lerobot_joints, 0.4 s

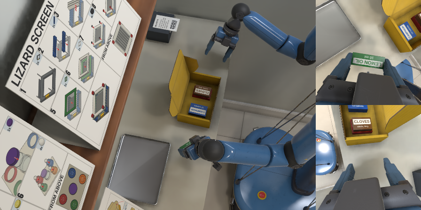R joints 12 1 112 29 -100 -98, 475 -197 984, 29 44 -85, 95 0 32, 76. L joints 20 1 114 26 -98 -54, 481 255 993, 39 -33 -86, -66 -75 -2, 79. Torso joints 777. Base. Camera 396 862 2506, 15 -44 -89, -96 -27 -3
{"right_j1.pos": 12.5, "right_j2.pos": 1.1, "right_j3.pos": 112.2, "right_j4.pos": 29.5, "right_j5.pos": -100.2, "right_j6.pos": -97.8, "right_grip.pos": 81, "left_j1.pos": 19.5, "left_j2.pos": 0.7, "left_j3.pos": 114.2, "left_j4.pos": 26.2, "left_j5.pos": -97.9, "left_j6.pos": -53.5, "left_grip.pos": 84, "t1.pos": 777.4, "forward.pos": 0.0, "left.pos": 0.0, "turn_left.pos": 0.0}

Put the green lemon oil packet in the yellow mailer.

{"right_j1.pos": 12.7, "right_j2.pos": 0.7, "right_j3.pos": 112.8, "right_j4.pos": 29.6, "right_j5.pos": -100.4, "right_j6.pos": -98.0, "right_grip.pos": 81, "left_j1.pos": 19.5, "left_j2.pos": 0.4, "left_j3.pos": 114.9, "left_j4.pos": 26.3, "left_j5.pos": -98.3, "left_j6.pos": -53.5, "left_grip.pos": 79, "t1.pos": 777.4, "forward.pos": 3.7, "left.pos": 1.2, "turn_left.pos": 0.0}
